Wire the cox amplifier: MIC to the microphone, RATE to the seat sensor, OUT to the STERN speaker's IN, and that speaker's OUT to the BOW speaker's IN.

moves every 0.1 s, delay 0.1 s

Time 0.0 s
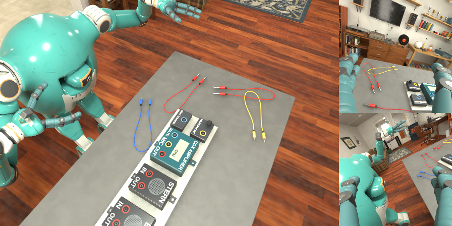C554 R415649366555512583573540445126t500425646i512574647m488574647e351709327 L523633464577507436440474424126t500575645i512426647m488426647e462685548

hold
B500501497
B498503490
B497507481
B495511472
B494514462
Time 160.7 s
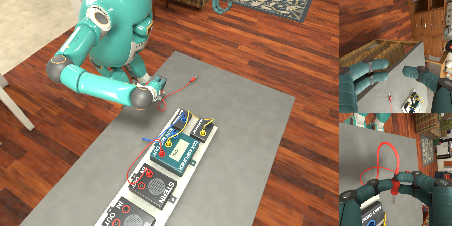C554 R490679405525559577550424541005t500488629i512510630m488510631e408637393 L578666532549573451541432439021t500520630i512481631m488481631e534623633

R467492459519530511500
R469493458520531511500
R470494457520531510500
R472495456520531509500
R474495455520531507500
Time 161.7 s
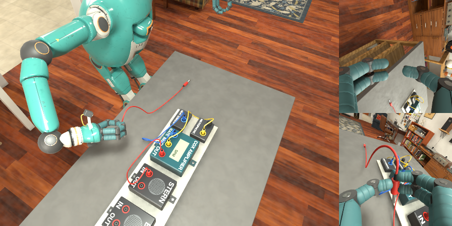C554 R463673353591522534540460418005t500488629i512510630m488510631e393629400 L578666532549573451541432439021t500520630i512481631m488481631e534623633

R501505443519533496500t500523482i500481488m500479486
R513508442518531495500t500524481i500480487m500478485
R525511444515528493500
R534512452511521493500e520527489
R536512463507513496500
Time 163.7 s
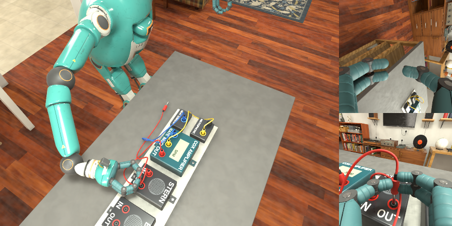C554 R482687315598510481483488402005t500488630i512510631m488510631e407652393 L578666532549573451541432439021t500520630i512481631m488481631e534623633

hold
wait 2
R500501500499500501500
R500502500
R500504500
R501505500
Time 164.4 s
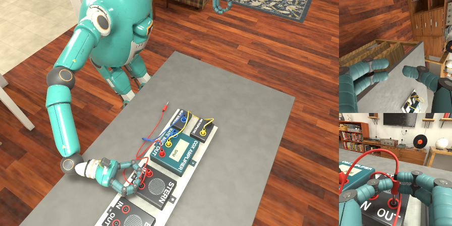C554 R482688315598511481483487402005t500488630i512510631m488510631e407652393 L578666532549573451541432439021t500520630i512481631m488481631e534623633

R502505499
R501505499
R500506500
R500505500
R500505500
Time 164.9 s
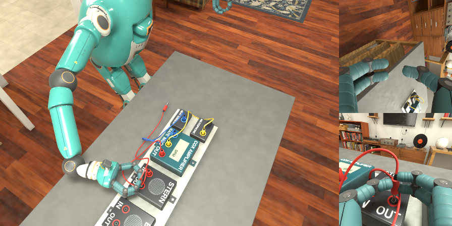C554 R483691315598511481483487402005t500488630i512510631m488510631e409654393 L578666532549573451541432439021t500520630i512481631m488481631e534623633

R499506500
R499507500t500519486i500485490m500482489
R499507500t500521484i500483489m500480487
R499507500t500523482i500481488m500478486
R499508500t500524481i500480487m500478485
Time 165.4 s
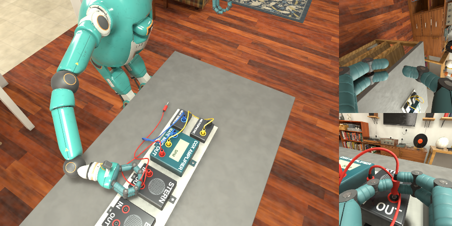C554 R482693315598511481483487402005t500488630i512510630m488510631e409656393 L578666532549573451541432439021t500520630i512481631m488481631e534623633

R499509500
R499510500
R499512500
R499513500
R499512500
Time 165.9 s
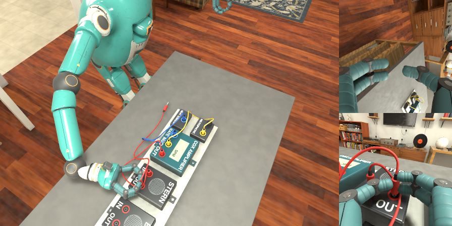C554 R482695315598510481483487402005t500488630i512510631m488510631e410659393 L578666532549573451541432439021t500520630i512481631m488481631e534623633

R499512500
R499512500
R499514500
R499516500
R499518500
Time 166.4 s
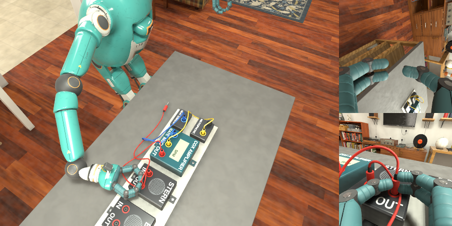C554 R482696315598509481482486403005t500488630i512510631m488510631e411661393 L578666532549572451541432439021t500520630i512481631m488481631e534623633

R499520500
R499523500
R499525500
R500503497500500500500
hold
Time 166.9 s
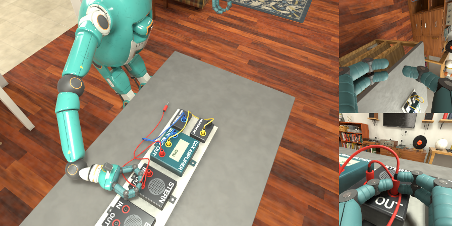C554 R482696315598508481482486403005t500488630i512510631m488510631e412662393 L578666533549572451541432439021t500520630i512481631m488481631e534623633

L500499497
hold
hold
hold
R500501498
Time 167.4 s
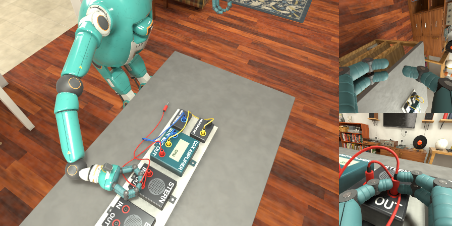C554 R482696315598508481482486403005t500488630i512510631m488510631e412661393 L578666532549572451541432439021t500520630i512481631m488481631e534623633

R500499498
R500498498
hold
hold
R500500499t500522483i500483488m500480487
R499501500t500511491i500492494m500491493
